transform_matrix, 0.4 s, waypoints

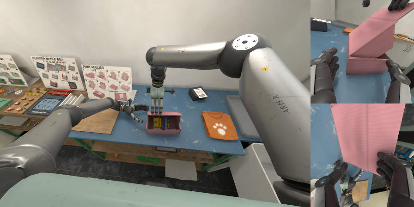R 536 45 1042, -21 1 -98, -97 -11 21, 71, tips 0 -46 145, 23 44 147, 0 43 146, -23 44 146. L 569 137 903, -16 -98 -15, -98 13 17, 120, tips 0 70 145, 23 -68 147, 0 -68 147, -23 -68 147. Base. Head 6 49. Camera 134 10 1539, 65 7 -76, 10 -99 0
right matrix: 0.109 -0.972 -0.210 0.536 -0.993 -0.115 0.015 0.045 -0.039 0.207 -0.978 1.042; gripper: 0.071; thumb: 0.000 -0.046 0.145; index: 0.023 0.044 0.147; middle: 0.000 0.043 0.146; ring: -0.023 0.044 0.146
left matrix: 0.148 -0.976 -0.161 0.569 -0.175 0.135 -0.975 0.137 0.973 0.173 -0.151 0.903; gripper: 0.120; thumb: 0.000 0.070 0.145; index: 0.023 -0.068 0.147; middle: 0.000 -0.068 0.147; ring: -0.023 -0.068 0.147
base: 0.000 0.000 0.000
head: 0.104 0.854

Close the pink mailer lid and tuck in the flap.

right matrix: 0.097 -0.980 -0.175 0.532 -0.995 -0.101 0.019 0.054 -0.036 0.172 -0.984 1.048; gripper: 0.072; index: 0.023 0.045 0.147; middle: 0.000 0.044 0.146
left matrix: 0.154 -0.977 -0.145 0.556 -0.172 0.118 -0.978 0.106 0.973 0.175 -0.150 0.898
head: 0.107 0.854
